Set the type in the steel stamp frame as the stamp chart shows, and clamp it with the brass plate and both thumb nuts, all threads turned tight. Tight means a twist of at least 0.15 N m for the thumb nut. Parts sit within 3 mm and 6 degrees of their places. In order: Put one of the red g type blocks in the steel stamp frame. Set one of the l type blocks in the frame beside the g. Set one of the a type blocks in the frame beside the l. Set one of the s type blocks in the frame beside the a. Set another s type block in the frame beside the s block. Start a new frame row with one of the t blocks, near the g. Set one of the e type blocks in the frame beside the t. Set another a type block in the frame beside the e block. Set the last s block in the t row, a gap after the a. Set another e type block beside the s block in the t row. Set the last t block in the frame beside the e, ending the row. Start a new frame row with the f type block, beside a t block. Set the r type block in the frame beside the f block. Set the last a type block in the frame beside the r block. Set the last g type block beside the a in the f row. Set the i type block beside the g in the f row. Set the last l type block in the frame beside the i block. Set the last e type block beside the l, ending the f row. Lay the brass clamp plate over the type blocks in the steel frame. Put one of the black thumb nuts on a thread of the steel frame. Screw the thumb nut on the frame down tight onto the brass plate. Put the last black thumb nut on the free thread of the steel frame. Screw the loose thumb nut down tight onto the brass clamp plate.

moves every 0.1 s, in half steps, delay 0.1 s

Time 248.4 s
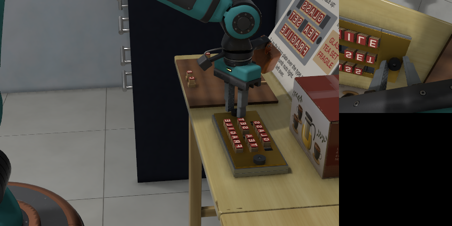C527 R535641529500600500441500581030

R511498494
R524498509
R533498520
R535498525
R522498523
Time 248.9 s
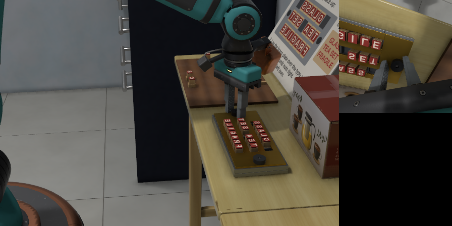C527 R536641529500600500441500581030

R505498518
R487498505
R473496491
R465496478
R461496474
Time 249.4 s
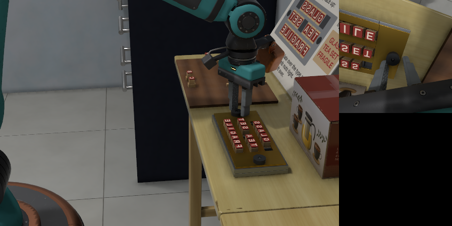C527 R538641531500600500441500581030

R474496475
R491498480
R511498494
R524500509
R533498520
